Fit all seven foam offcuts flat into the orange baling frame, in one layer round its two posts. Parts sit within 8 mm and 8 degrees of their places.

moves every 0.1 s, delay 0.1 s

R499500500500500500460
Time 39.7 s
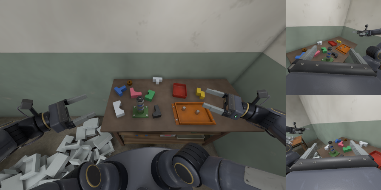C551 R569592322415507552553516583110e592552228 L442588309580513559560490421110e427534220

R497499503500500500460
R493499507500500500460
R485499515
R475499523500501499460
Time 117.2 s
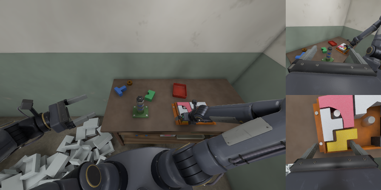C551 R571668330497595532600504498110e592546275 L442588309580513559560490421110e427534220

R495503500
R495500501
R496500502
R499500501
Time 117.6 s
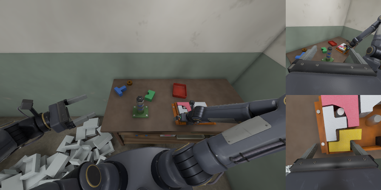C551 R569670330498595532600503497110e594548277 L442588309580513559560490421110e427534220

R503499500
R505495498
R505490498
R503490498
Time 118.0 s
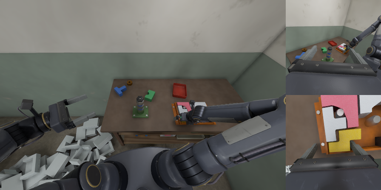C551 R570669330498595532600503497110e593547277 L442588309580513559560490421110e427534220

R501494499
hold
hold
hold
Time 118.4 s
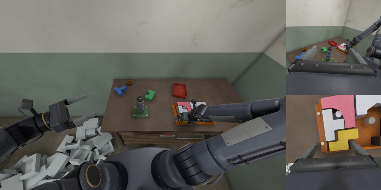C551 R570667330497595532600504498110e590544274 L442588309580513559560490421110e427534220

R500494500
R500488501500500500475
R495479506500501500500
R489475513500503500500
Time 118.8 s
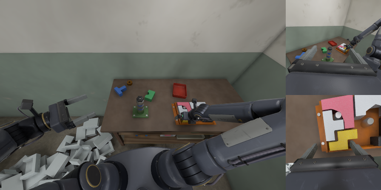C551 R570664330497595532600504498110e588543272 L442588309580513559560490421110e427534220

R477477525500505499500
R469484535500506499500
R465489541500507500500
R465492542501508500500
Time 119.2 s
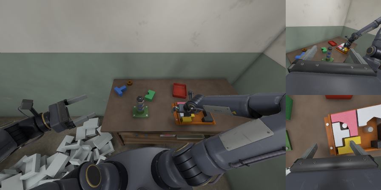C551 R562656340501595532600502491110e586542275 L442588309580513559560490421110e427534220

R464494542501508500500
R464496542501508499500
R464497542501508499500
R464497542501508499500
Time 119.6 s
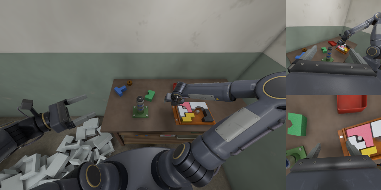C551 R548653358505595532598502480085e589551294 L442588309580513559560490421110e427534220

R464498541501508500500e483525547
R465500540501508500500e479526544
R464501542500508499500
R464502541500507499500
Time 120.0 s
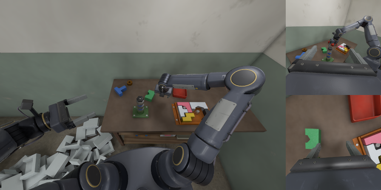C551 R533653375509594532595501468085e582561314 L442588309580513559560490421110e427534220

R469504536501506499500
R474505530501506500500
R483506520501504500500
R490506511501502500500
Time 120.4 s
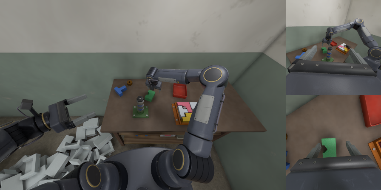C551 R519655391514594530591500459085e569570328 L443588309580513559560490421110e427534219

R497504504
hold
hold
hold
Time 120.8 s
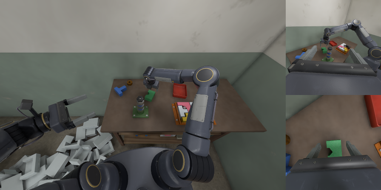C551 R517657394514594531590500457085e565573330 L443588309580513559560490421110e427534219

R501503500
R501508502
R502515503
R502520503501500500500
